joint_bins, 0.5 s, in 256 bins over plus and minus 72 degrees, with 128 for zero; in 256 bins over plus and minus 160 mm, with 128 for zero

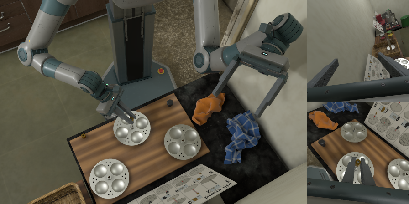R joints 3 39 -23 128 -136 70 -7, 489 -175 147, 42 48 -77, 75 -66 0, 16. L joints 56 -13 19 111 42 -113 127, 706 77 600, 56 -77 -29, -81 -44 -40, 128. Torso joints 884. Camera 973 -290 1355, -40 17 -90, 31 95 4

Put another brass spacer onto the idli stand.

122 125 125 114 125 113 118 0 128 128 128 128 128 128 128 255 128
